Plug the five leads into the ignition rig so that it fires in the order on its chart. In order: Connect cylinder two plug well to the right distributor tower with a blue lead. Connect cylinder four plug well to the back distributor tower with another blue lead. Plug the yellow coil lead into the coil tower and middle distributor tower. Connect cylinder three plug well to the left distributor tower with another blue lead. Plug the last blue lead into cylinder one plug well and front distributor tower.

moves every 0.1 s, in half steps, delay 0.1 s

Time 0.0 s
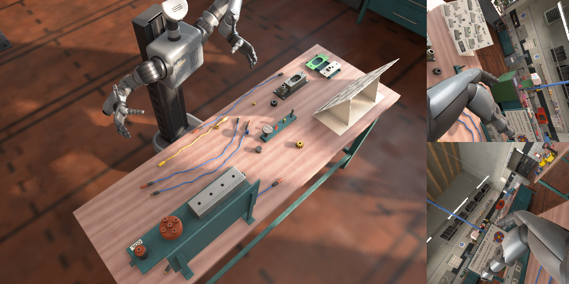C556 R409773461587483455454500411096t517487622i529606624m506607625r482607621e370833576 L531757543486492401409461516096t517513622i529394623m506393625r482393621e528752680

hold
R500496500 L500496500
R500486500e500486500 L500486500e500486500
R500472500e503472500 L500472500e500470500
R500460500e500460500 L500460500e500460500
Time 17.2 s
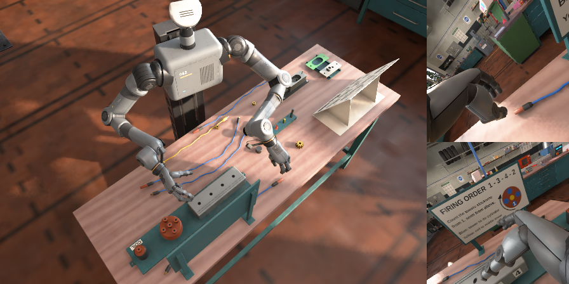C556 R471803399589545504504500400096t517487622i529606623m506607625r487540567e372802491 L570820427521598497438516577032t517478623i526429624m506429624r487459567e578789531

L490538475520504474500e478492444
L491544479517504476500
L495546488512502485500
L497544495507500491500
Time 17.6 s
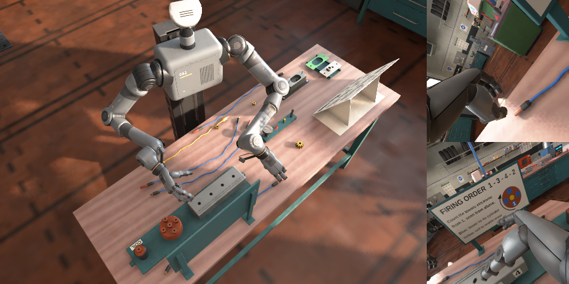C556 R471804399589545504504500400096t517487622i529606623m506607625r487540567e372802491 L568829422541591511443516581032t517478623i526429624m506429624r487460567e573788519

L500538500504500495500
L499526502
L499514502500502500500
hold
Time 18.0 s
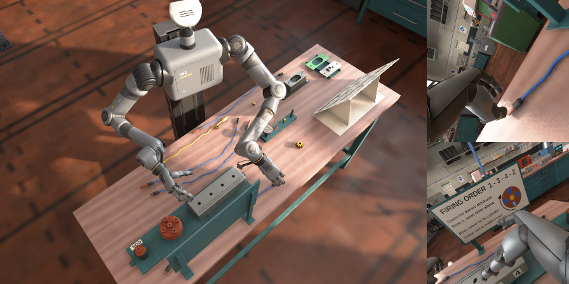C556 R471803399589545504504500400096t517487622i529606623m506607625r487540567e372802491 L568837421545588514444515581032t517478623i526429624m506429624r487460567e570790517

L500500500500500500500
hold
L500502500t500503500i500496500m500497500
L501512498t500505500i501494500m500495500
L501524496
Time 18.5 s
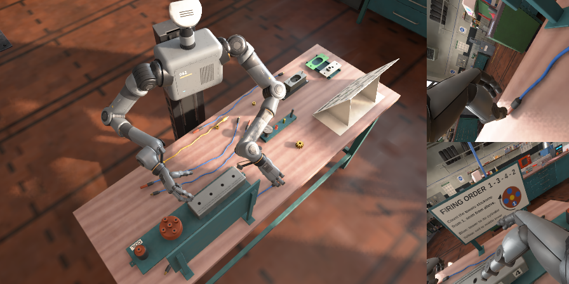C556 R471804399589545504504500400096t517487622i529606623m506607625r487540567e372802491 L568838421545588514444515582036t517479623i526427624m506427624r487460567e570791517

L501532496
L503538497m500499500
L502536499
L500528500500500500500e493502494
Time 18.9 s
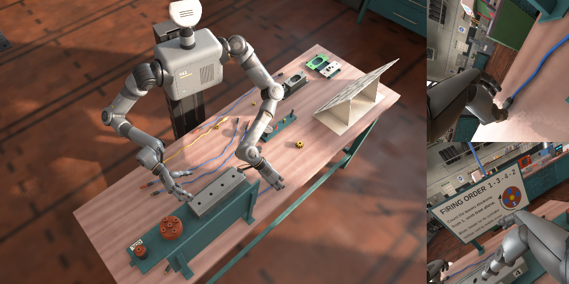C556 R471804399589545504504500400096t517487622i529606623m506607625r487540567e372802491 L569845420545588514444515582042t517483623i526423624m506424624r487460567e568793517

L498520499
L500512500
L499510502
L502512501
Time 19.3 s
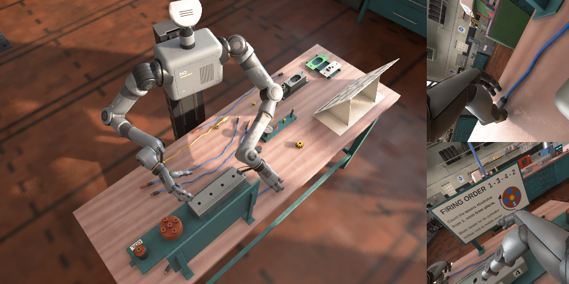C556 R470803399589545504504500400096t517487622i529606623m506607625r487540567e372801491 L568848420545588514444515582042t515482623i526423624m506424624r487460567e567793516

Lt502501501
hold
Lt504502501
Lt505502501
Lt504498500i500502500m500502500
L501508504t503495500i500504500m500505500
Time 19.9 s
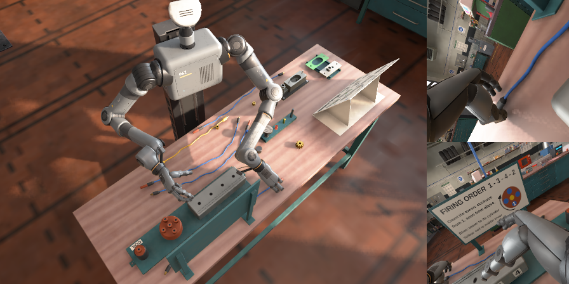C556 R470803399589545504504500400096t517487622i529606623m506607625r487540567e372801491 L568849420545588515444515582042t514482623i526423624m506424624r487460567e566793516

Li500504500
Lt502496500i500504500m500505500
L502508501t502496500i500504500m500505500
Lt502496500i500504500m500505500
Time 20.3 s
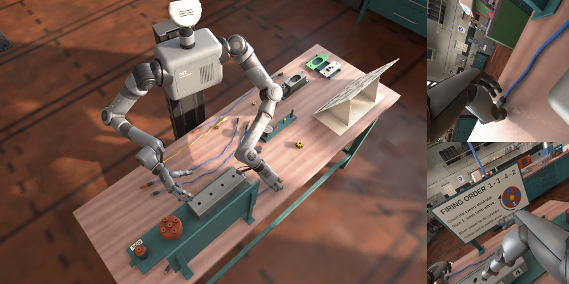C556 R470803399589545504504500400096t517487622i529606623m506607625r487540567e372801491 L568849420545588515444515582035t514480623i526428624m506429624r487460567e566793516

L504510501t503495500i500504500m500505500
Li500504500m500505500
Lt503494500i500504500m500505500
Li500504500m500505500
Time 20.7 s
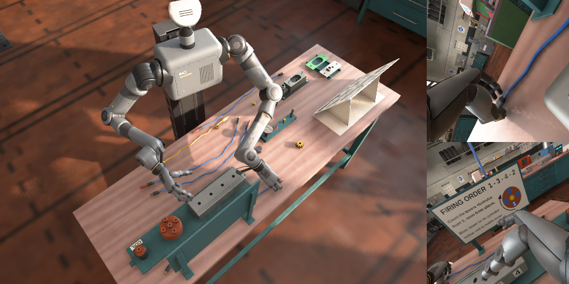C556 R470803399589545504504500400096t517487622i529606623m506607625r487540567e372801491 L567849420545588515444515582028t513479623i525433624m506435624r487460567e566793516

L504512499t503494500i500504500m500505500
Lt504493500i500504500m500505500
Li500504500m500505500
Lt504492500i500504500m500505500
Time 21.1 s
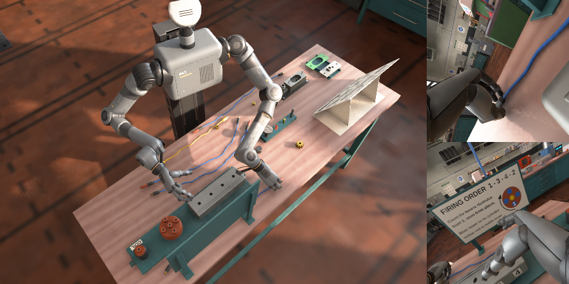C556 R470803399589545504504500400096t517487622i529606623m506607625r487540567e372801491 L567849420545588515444515582021t513477624i525438624m506442625r487460567e566793516

Lt504492500i500504500m500499500
L506510502t504493500i500505500
Lt503498500i500505500
L503510503t503494499i500502499m500503499
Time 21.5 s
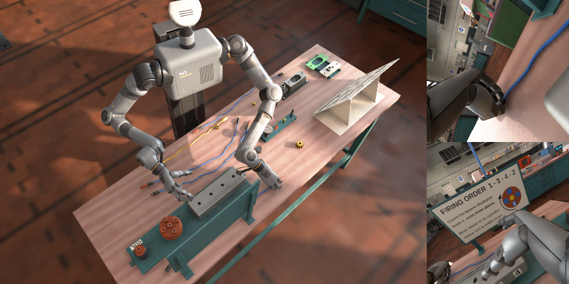C556 R470803399589545504504500400096t517487622i529606623m506607625r487540567e372801491 L567849420545588514445515582013t514471624i525441625m506443625r487460567e566793516

Lt504485496i500506497m500507497r500499498
L503510503t505477493i499510496m500510496r500500497
Lt505475491i499512495m500510495r500500497
Li499513495r500500497
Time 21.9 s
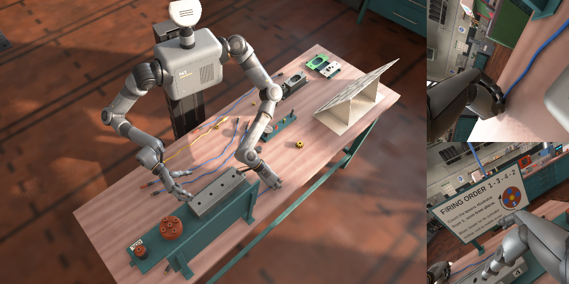C556 R470803399589545504504500400096t517487622i529606623m506607625r487540567e372801491 L568849420545588514445515582009t514469623i525442625m506444624r487460565e566793516

R504500499t500503501i500498501m500497500 L503506503t504477492m500511495r500500497
R513502499498498506500t500508502i499492501m500492500 L505496504r500500497
R525506501494496513500t500512502i499489501m500488500 L507482504
R535506501491496518500t500510501i499488500m500488500 L509464505t504480493i499512496m500509495r500500497
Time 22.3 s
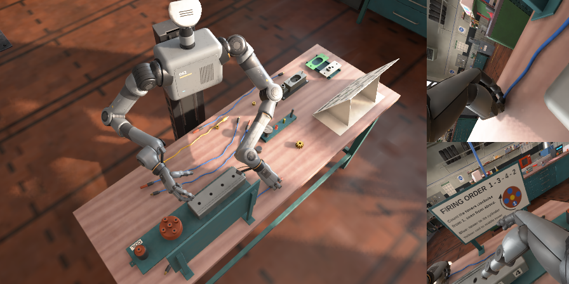C556 R472804399588547504505500400096t517490623i529602625m506603625r487540567e372802490 L568849420545588514445515582009t514468623i525442625m506445624r487460561e567793516

R543506503490496522500t500511500i499489500m500488500 L510452509t503484495i499510497m500508496
R551508504489494526500t500509500i499488500m500488500 L520448518r500499497
R557510503488492530500t500510500i499488500m500488500 L532446525e535476524
R559510504487492532500t500510500i499488500m500488500 L545442533502498501500r500499499e541472532
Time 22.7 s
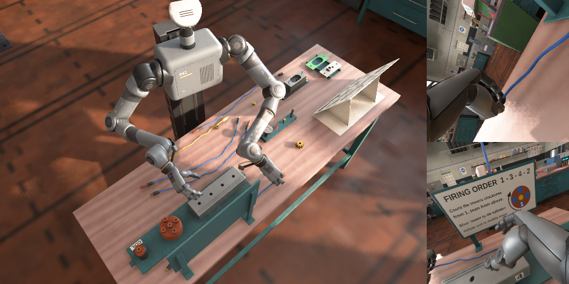C556 R480806399579561503509493401066t517505624i527586625m506587625r487540567e378804483 L571839422545588514445515582009t514468623i525442625m506445625r487459558e571791519

R561510504487494532500t500509500i499489500m500488500 L552438537e541472538
R561510504487494532500t500509500i500495500m500495500 L555438542t503483495r500498499e541472547
R561508506487492532500t500509500i500496500m500495500 L558436545t503484495e540468550
R562506507488492530500t500502499i500497499m500497499 L558438545t503483495e536466551
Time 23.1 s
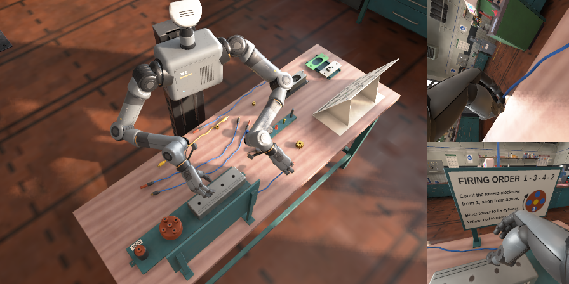C556 R493809400562578500516487402041t517516624i526573625m506574625r487540567e387805471 L581826430545588515444515582009t514469623i525442625m506445624r487458557e580785528

R563506505488492530500t501511498i499491499m500491498r500500498 L560438546t503484495e533464553
R563508505485492531500t500502500i500499500m500499500r500501500 L560440546e529462552
R563508505485492531500t500510498i500497499m500497499r500500499 L560440546500498500500e526460551
R563506505487494532500t499498500i500504500m500504501r500500501 L560442546e523458554
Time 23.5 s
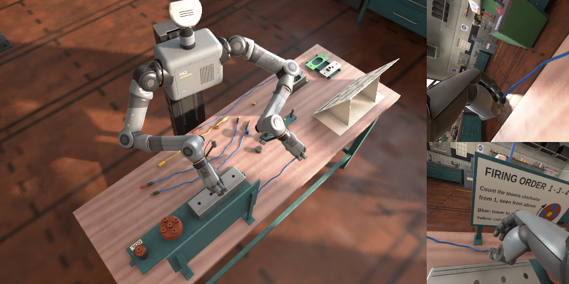C556 R507811401542591494526482405026t518525623i525567624m506568623r487540566e400803458 L595812441545588515444515582009t514469623i524442625m506445624r486457556e588777540

R563508505488494530500m500503501 L558444545
R563512505488492530500i500503501 L558446545
R561514506487492532500t500498501 L556446544502498501500t503483495i499510496
R559514506487492532500 L556448544t502484495
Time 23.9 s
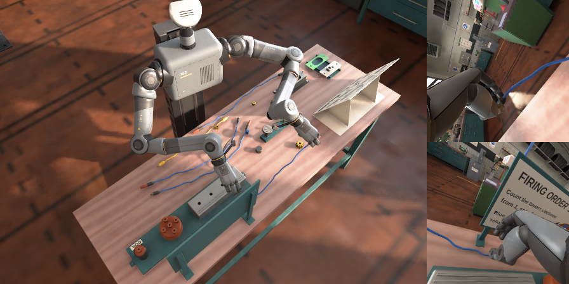C556 R520814401520597486536480409031t517524623i526571624m506571625r487540567e416799449 L608799451545588515444515581009t514469623i524442625m506445624r486457556e592767552

R559516506486492529500 L557448543
R559520506486492529500 L557448543
R559524506488492530500 L556448544e499438548
R557530505488494530500e577472498 L558448545498498499500t503481494i499510496m500509495e495436548
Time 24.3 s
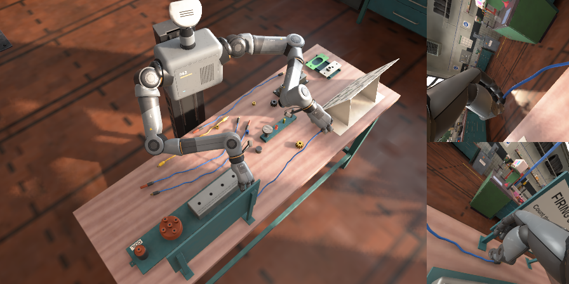C556 R532818402497597476546480413032t517523624i526571625m506571625r487540567e434794445 L620788460545588516443514581009t514469623i524442625m506445624r486457556e593757563

R552538506488494530500 L558448545t503484495i499509496m500508496
R540546505489494526500 L556450544
R526556503490494520500 L552454543t503483495i499510497
R512550501495496511500 L546456536t503484495i499509497
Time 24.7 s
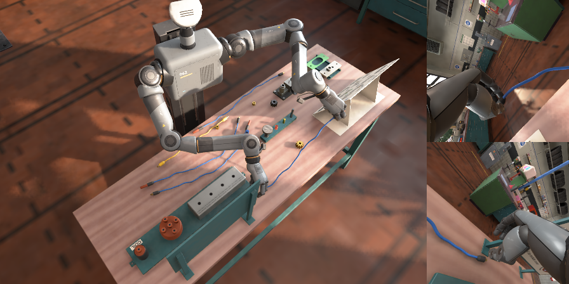C556 R543826403476592467554484417032t517523624i526571625m506571625r487540567e450789447 L633777470545588515443515581009t514469623i524442624m506445624r486457556e591743573

R502546501496498505500 L538462529t503481494i499511496m500509495
R498536499497498503500 L529470523t503483495i499510496m500508496
R498526499499498504500 L520478518t503484495i499509496
R499514502 L512488509
